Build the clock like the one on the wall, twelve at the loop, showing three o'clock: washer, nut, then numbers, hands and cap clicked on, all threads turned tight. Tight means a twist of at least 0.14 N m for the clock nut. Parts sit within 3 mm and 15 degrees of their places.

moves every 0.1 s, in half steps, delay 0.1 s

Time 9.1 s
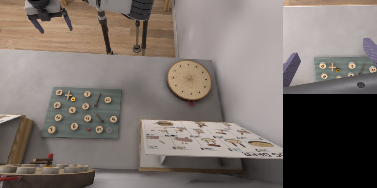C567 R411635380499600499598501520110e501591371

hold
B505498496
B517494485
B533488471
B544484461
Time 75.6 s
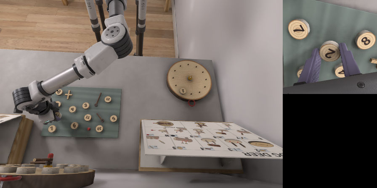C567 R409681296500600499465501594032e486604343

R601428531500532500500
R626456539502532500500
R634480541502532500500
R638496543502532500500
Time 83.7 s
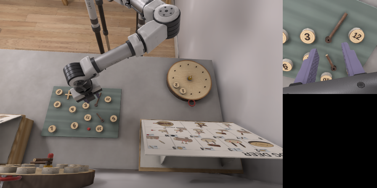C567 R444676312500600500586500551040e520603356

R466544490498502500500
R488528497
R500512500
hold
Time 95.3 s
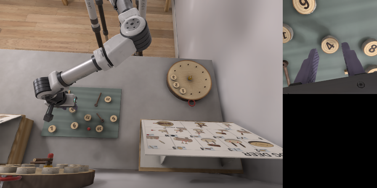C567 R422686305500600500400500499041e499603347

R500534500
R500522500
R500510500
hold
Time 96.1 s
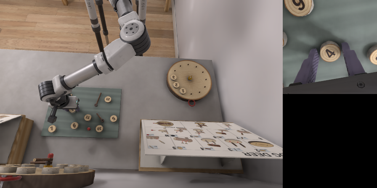C567 R422692305500600500400500499035e499606346

hold
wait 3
R500486500
R502468500
R510438505500506500500
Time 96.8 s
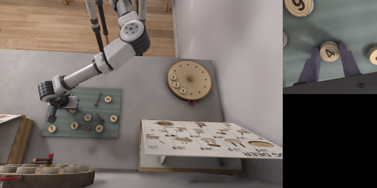C567 R422690305500600500400500499032e499604346

R523418511500514500500
R555414525500518500500e560456533
R586428537502518500500
R612454548502518500500
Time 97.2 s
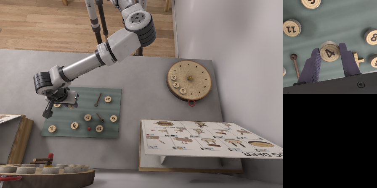C567 R429675309500600499400500508032e510596353

R621476552502520500500
R625492557502520500500
R625500557502518500500
R625502557500518500500
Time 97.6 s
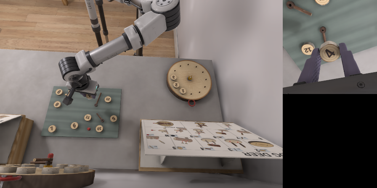C567 R453670319500600500402500521032e531592369

R625502555500518500500
R625500555500518500500
R625500555502518500500
R625500555502518500500
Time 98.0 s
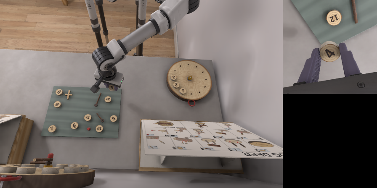C567 R478670330500600499406500533032e548591391

R623502555502518500500
R623502555500520500500
R623500555500520500500
R623500555500518500500
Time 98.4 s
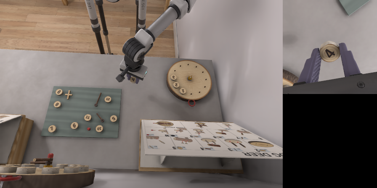C567 R503670340499600500411500546032e557592416

R623500555500518500500
R623500553500518500500
R623500553500520500500
R623500553500520498500
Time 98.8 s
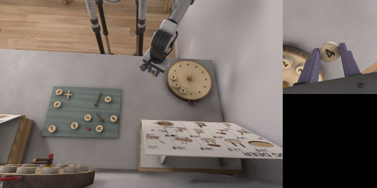C567 R528670351499600500417500556032e558594438

R621502552500518498500
R602502543500516500500
R576506534500514500500
R547506520
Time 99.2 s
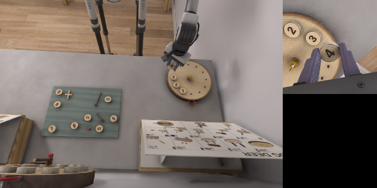C567 R551671361499600500425500566032e557596452

R526508509
hold
R502502500
hold
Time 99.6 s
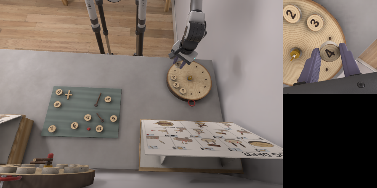C567 R556672363500600500426500567032e557597453

hold
hold
R498530500
R498558500
R498566500
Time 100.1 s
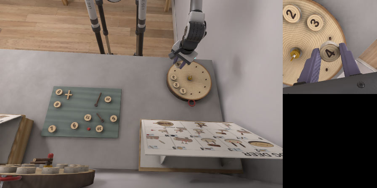C567 R556675363500600500426500567032e557600452

R500550500
R500532502
R500520500
R500510500
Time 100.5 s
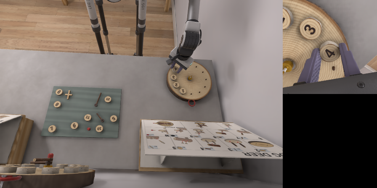C567 R556685363500600500426500567032e558603452

hold
hold
hold
R500514500
R500526500
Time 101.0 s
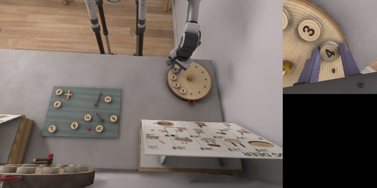C567 R556686363500600500426500567032e558604451

R500526500
R500524500
hold
hold
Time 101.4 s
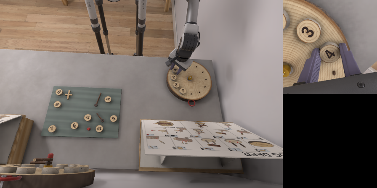C567 R556687363501600499426501568033e559605451

hold
R500510500
R500500500502500502500
R500498500
hold
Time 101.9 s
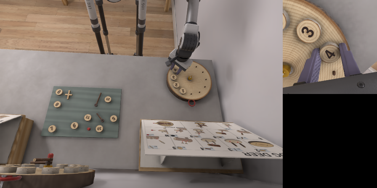C567 R556687363501600500427501568032e558604451

hold
hold
hold
R500498500502500502510
R500498500502500502508
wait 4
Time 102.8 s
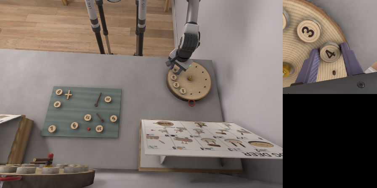C567 R556687363500600500426500568040e559604451

R498500500500500500500
hold
hold
hold
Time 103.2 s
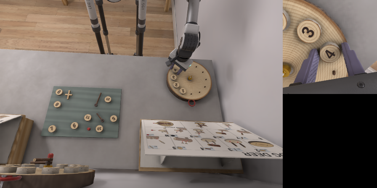C567 R555687363500600500426500568040e559604451

R500486500
R498468498
R487444487500502500500
R469430474500506500500
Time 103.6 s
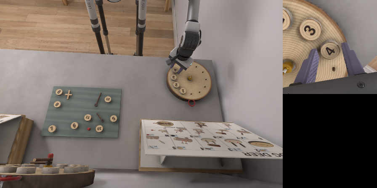C567 R555681362500600500427500568040e558601451

R439442449500508500500e505476450
R414464427500506500500e510490420
R396488412500506500500
R395496410500506500500
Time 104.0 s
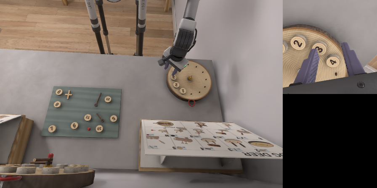C567 R539672349500600500430500571040e559598437

R395500410500508500500
R395500410500508500500
R395500410500506500500
R395500410500506500500
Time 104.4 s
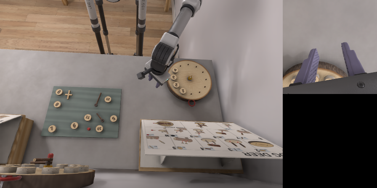C567 R518672331500600500433500575040e557598412

R395500410500506500500
R395500410500506500500
R395502410498506502500
R395506410498508502500
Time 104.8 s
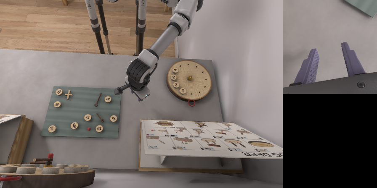C567 R496672314500600501437500577040e548599387

R396516412498508500500
R400526415498506500500
R421544434500506500500
R448554455500506500500
